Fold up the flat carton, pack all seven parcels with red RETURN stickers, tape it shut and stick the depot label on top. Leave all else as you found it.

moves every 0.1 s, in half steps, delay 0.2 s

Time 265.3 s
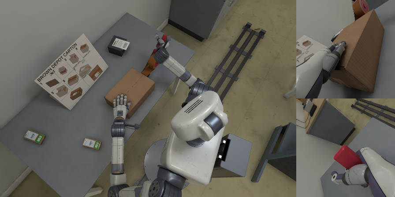C567 R521753460449523583578552534000t539531623i519534576m505532575r491528572l481528573e587770379 L469794347499593536502536407029t556396574i527357597m504347602r482355598l460377585e471770226

R489500488t501501500e476516482
R492500491e478514486 Li500502503
Lr500501500
Rt501502499
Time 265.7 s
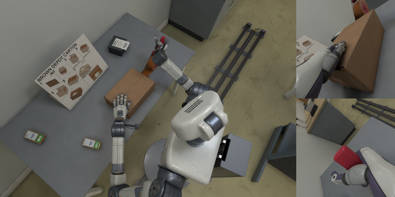C567 R519754457448523583578551535000t539530623i519533576m505532575r491528573l481529574e582775374 L469794347499593536502536407029t556396574i527357597m504347602r482355598l460377585e471770226

Rt501502499 Lr500501501
Rt502501499 Li500504504r500502502
hold
R498496499 Li500503503r500501502
R498490499e477506496 Li500502502r500502503
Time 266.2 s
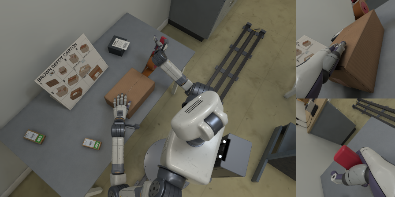C567 R519754457448522583578551535000t541531622i519533576m505532575r491528573l481529574e581776373 L469794347499593536502536407029t556396574i527357597m504347602r482356597l460377585e471770226

R497480497e462510492 Lr500501502
R495472496e452514488
R495466496e447512492 Lr500501501
R497464497e452508501
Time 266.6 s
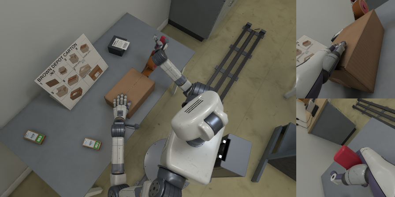C567 R519752457448522583579551535000t541530622i519533575m505532575r491528573l481529574e578777372 L469794347499593536502536407030t556396574i527356597m504347602r482355598l460377585e471770226

R495462496496502502500e466498513
R492460494497502500500e473494522
R485448484504502495500 Li500503503m503514513
R476436472512502489500e469490524 Lr501501501
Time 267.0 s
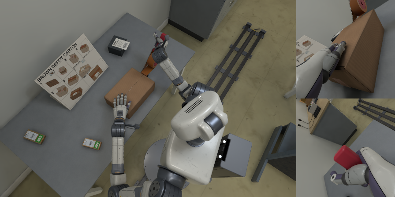C567 R518744457448522583579550536000t541530622i519533575m505532575r491528573l481529574e571778372 L469794347499593536502536407030t556396574i527356596m504347602r482355597l460377585e471770226

R464428453521502481500e457498511
R454426440529502475500t497501500e461498509
R449444436530500473500t495500501e465506494
R453464444529500478500t497500500e476510479 Li500503504
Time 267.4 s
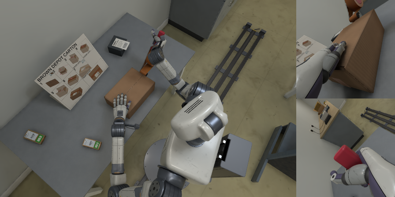C567 R513732450451516585583537541000t541531622i519533576m505532575r491528572l481529574e566776375 L469794347499593536502536407030t556396574i527356596m505346602r483355597l460377585e471770226

R465486457521500484500e485512477 Lm502514513
R473494470515500489500t501500500e496508489 Lr500501502
R481498479508500491500
R481500482505500494500
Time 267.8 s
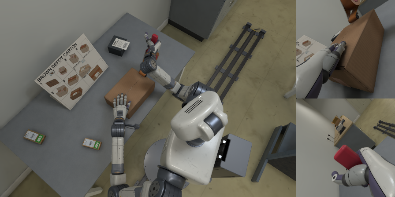C567 R506725439453507588587517546000t538531622i519534576m505532575r491528572l481529574e561777372 L469794347499593536502536407030t556396574i527356597m505346601r483355597l460377585e471770226

R478498476508500494500 Lr500502502
R473498470508500494500 Lm502514514
R467498462508500494500 Lr499501501
R461498456510500495500 Lr499501500
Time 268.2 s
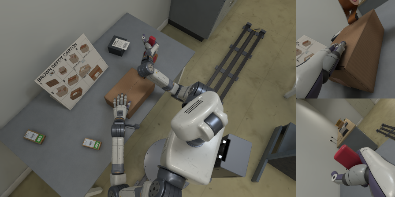C567 R502723435453505588588511546000t538531623i519534576m505532575r491528572l481529573e559778372 L469794347499593536502536407030t556396574i527356597m504346602r483355597l460377585e471770226

R456498450511500493500e470514461 Lm502514513
R454498446511500493500e467512456 Lr500502501
R464500459e476510469 Lr500502502
R480502480505500497500e495506490 Lm502515513r500501501
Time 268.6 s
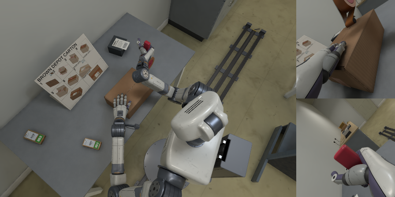C567 R495722425453503588588506547000t538531623i519534576m505532575r491528572l481529573e553779368 L469794347499593536502536407030t556396574i527356597m504346602r482355597l460377585e471770226

Re507504498 Li500503503
hold
Lm502515514
R497500503 Li500503503m503516515
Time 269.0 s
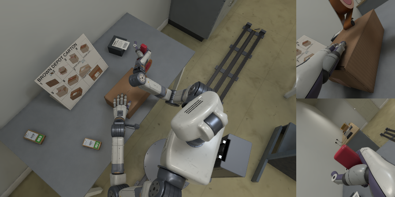C567 R492721421453502588588504547000t538531623i519534576m505532575r491528572l481529573e548779364 L469794347499593536502536407029t556396574i527356597m504347601r482355597l460377585e471770226

R496482505500498500500 Lr501501501
R490464505496494499500 Lm503515515
R476452501491486495500
R454456490489476488500 Lr500500501
R426470476488462480500 L501518496m502515514
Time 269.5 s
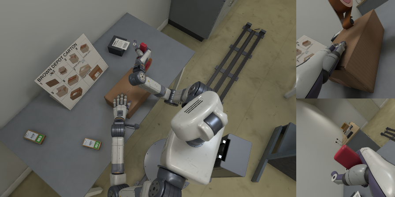C567 R491718421452503587587504548000t538531623i519534576m505532575r491528572l481529573e546779365 L469794347499593536502536407029t556396574i527357597m504347602r482355597l460377585e471770226

R403486462488450474500e459482508 L500512497m502514513r500501502
R392498451488440471500e466484506 L500498497r500502503
R391504439488436471500e471482515 L500484497m502514513
R392506426486430473500e475476529 L500472497i500503503m502514512r500501501
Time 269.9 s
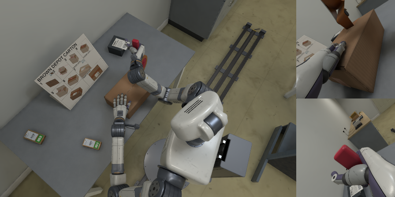C567 R477713417434516573574499567000t538530623i519534576m505532575r491528572l481529573e536775366 L469794347499593536502536407029t556396574i527357597m504347602r482355597l460377585e471770226

R400508417486428473500e474474528 L503466497i500499499r500499499
R407510408485426471500e467476514 L507468498i500497497m501508506r500499498
R417514400484426473500e465478507 L516476500497498500500m500500501r500499498
R425518394482426474500e470472519 L536486501500494500500m498490492
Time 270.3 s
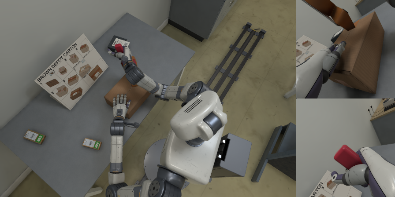C567 R455715402413534536536495593000t538530623i519534576m505532575r491528572l481529573e531771370 L469789347499595532502532405022t556396574i527360600m506358613r482356599l460377585e469769228

R434522389482424472500e470472517 L556496503500492500500m498489491
R444524387482424472500e472470521 L571502503500490500500m498492492
R454526382481424470500e469468518 L576502504500490500500m499495494
R460530377481424470500t501500500e472466524 L576504504500490500500m500497496
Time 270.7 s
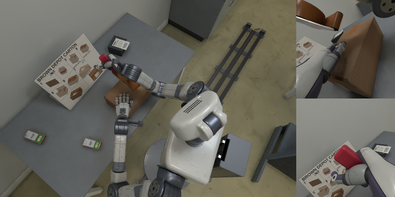C567 R439719380414550487487504599000t538530623i519534576m505532575r491528572l481529574e525766372 L475786347498595531505531405027t556396574i527357597m505352608r482355597l460377585e472771230

R467530378481424470500t502500499e469468515 L563506503500490500500
R474532376479420472500e470466514 L546512502
R480530373478420473500t502501499e465466507 L528518501500496500500
R484530371477420475500e465464507 L511522499
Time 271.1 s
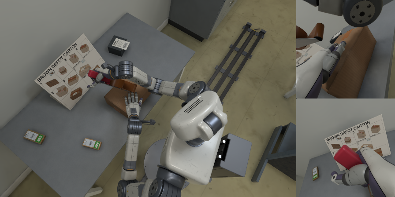C567 R432725354443558443443521579000t539530623i519533576m505532575r491528572l481529574e520760375 L489787348496595531512531406029t556396574i527357597m504347602r482355597l460377585e483778233

R488530369474420478500e461458506 L503528500
R491528372472420481500t499501500e461452509 L498530499
R493528376469424484500e456448502 L500526500
R492528383468432486500e450456481 L501516498
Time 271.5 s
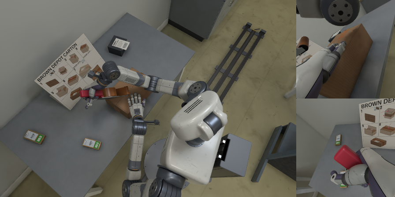C567 R430731327491552415415541534000t541531622i519533576m505532575r491528572l481529574e513754376 L492791348496595531513531406029t556396574i527357597m504347602r482355597l460377585e487780232

R493526394468442488500e448476450 Lr500501501
R492524414474454491500
R495518435481466494500 Lm500502503
R499510465491482498500 Li500502502m500503504
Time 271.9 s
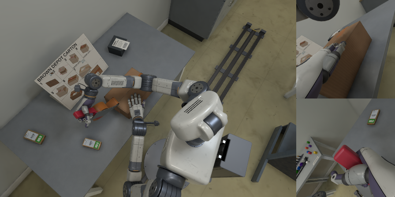C567 R430735304537531412415550482000t540531622i519533576m505532575r491528572l481529574e505747372 L492794348495595532513533406031t556396574i527355595m504345599r482354596l460377585e488780231

Lr500502503
L502504501496500499500i500502503
Lm500504504
Lm500504505
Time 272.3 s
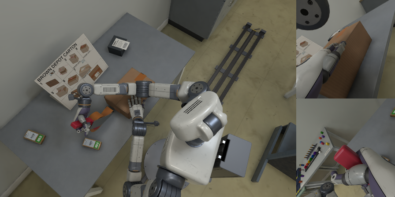C567 R430738295551521417421549464000t540531622i519533576m505532575r491528572l481529574e500747364 L492794348495594532513533406031t556396574i527356596m504345600r482355596l460377585e488780231

R499500502506502500500 Li501502502
R500518503507500498500 L500506500i501502502m500504505
R502542504508500496500 Lm500503504
R505560507510500495500
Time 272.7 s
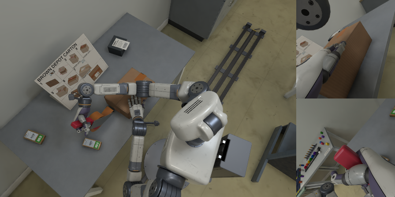C567 R430738295551522417421549465000t540531622i519533576m505532575r491528572l481529574e500747364 L492793348495594533513533406030t556396574i527356597m504345601r482355597l460377585e488780231

R505562510511500496500 Lm500502503r501502502
R510552513 Lm500504504
R513538519
R517526523
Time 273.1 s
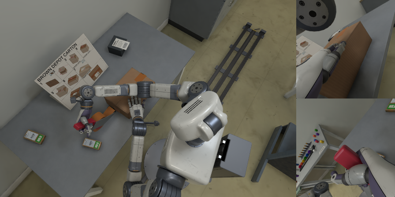C567 R431748297551524418422553467000t540531622i519533576m505532575r491528572l481529574e502749364 L492793348495594533513533407030t556396574i527356597m504346601r482355598l460377585e488780231

R518514526 Lm500504504r500501501
R516508524504500498500 Lm500503502
R516502521 Lm500503502
R511500518 Lm500503501
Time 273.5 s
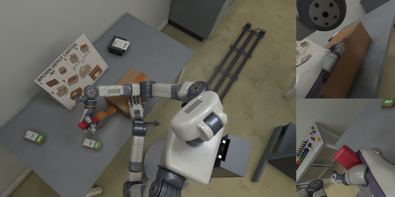C567 R434754300551525418422553467000t540531622i519533576m505532575r491528572l481529574e506753367 L492793348495594533513533407029t556396574i527357597m504347603r483356598l460377585e488780231

R507500514t498501500 Lm500502501r500500501
R505500510t497501500 Li500501501m500502500r500500501
Lm500503502r500501501
Li499502502m499502500r500503503
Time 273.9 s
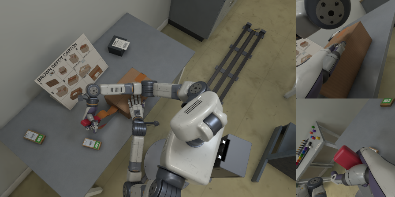C567 R436754303552525418422552466000t539531622i519533575m505532575r491528573l481529574e508754369 L492793348495594533513533407030t556396574i528356597m505346601r483355597l460377585e488780231

Rt500501500 Lm499503503r499501501
Rt501500500 Lr499500500
R499498504 Li498502501m500503504
R500492503 Lr499500499
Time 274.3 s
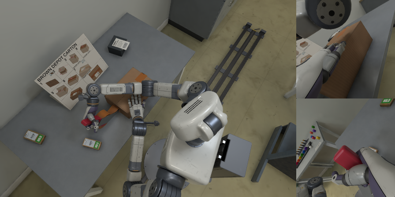C567 R436754303552525418422552466000t538531622i519533575m505532575r491528573l481529574e508754369 L493793348495594532513533406029t556396574i528357597m505347600r483355598l460377585e488780231

R500484503 Li498502502m500503504
R502474504 Li499502502r498501499
R500468506504500498500 Lm500503504r498500498
R500464506 Li499502503m500502503r498500498
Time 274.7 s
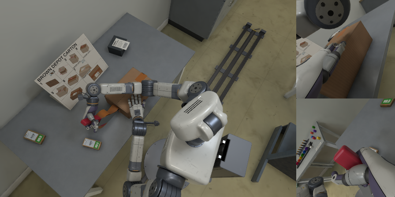C567 R436753303552524418422552466000t538531622i519533575m505532575r491528573l481529574e508754369 L493793348495594533513533406029t556396574i526357596m505347601r483355598l460377585e488780231

R500462506 Li500501502r498500498
R505458507503502500500 Li500502503r498500497
R510452513499502504500 Li500502502m500503504r498499496
R519438527489502509500e514494530 Li500501502r499501498
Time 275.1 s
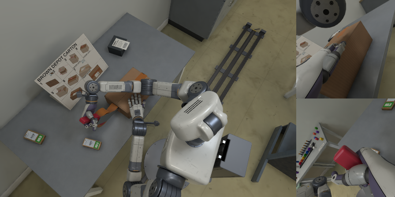C567 R437746304552524418422552465000t538531622i519533575m505532575r491528573l481529574e507752370 L493793348495594533513533406029t556396574i526357597m504346601r482355598l460377585e488780231

R529426543481500516500e529496546 Lm499504505r500499499
R543424558471500522500e545510549 Lr501501503
R549436566467500527500e554526535 Li500500501
R546460563469500524500e556536521 Lm499505505r501501502
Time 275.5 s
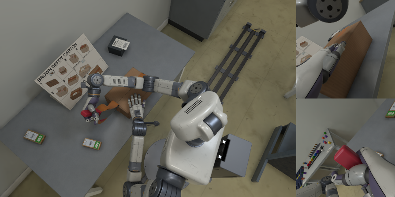C567 R441733309550519415417540461000t538531622i519533576m505532575r491528572l481529574e509751375 L493793348495594533513533406030t556396574i527356597m504346601r481355595l460377585e488780231

R537480552476498519500t500501500e545532509 Li499502502
R524492536484498513500e531522503 Lm499505505
R518494526489498509500e521514503 Li500501500m499504506r501500500
R516496521494500508500e520510504 Lm500505506
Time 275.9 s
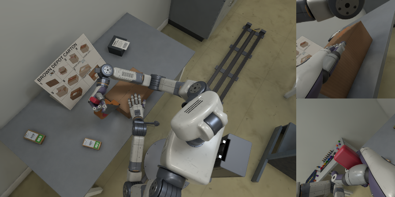C567 R449726321547509412413519455000t538531622i519533576m505532575r491528572l481529574e519757380 L493793348495594533513533407029t556396574i526357598m504347602r482355597l460377585e488780230

R518496526493500505500e520512507 Lm500504505
R524496534493500505500e526512509 Li500500499m500505505
R529496543490498505500e531512513 Li500500499m499504504
R538496554492500506500e540512518 Li500500498
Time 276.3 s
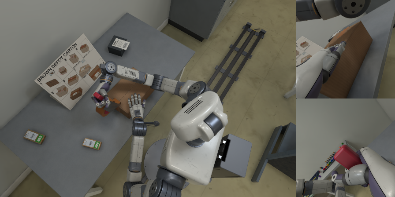C567 R453724325547507412412513454000t538532622i519534576m505532575r491528572l481529574e523759381 L493793348495594533513533407029t556396574i526357598m504347602r483355597l460377585e488780231

R545496562492500506500e546512520 Li500500498
R551498570493500505500e552510523 Li500499497m500504504
R553498577490498505500e552508523 Li501498496
R556498576492498504500e552506523 Li501498495
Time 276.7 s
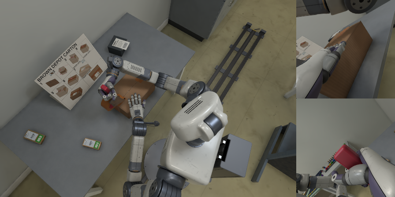C567 R461723336547506412412508454000t538532622i519534576m505532575r491528572l481529574e530761384 L493793348495594533513533407029t556396574i526357598m504347602r483355597l460377585e488780231

R554498575492498504500e553504521 Li501497494
R554500575490500505500e551502520 Li501497494
R555500578490500505500e550502519 Li500500501
R555500578492500504500e548500517 Li500501503
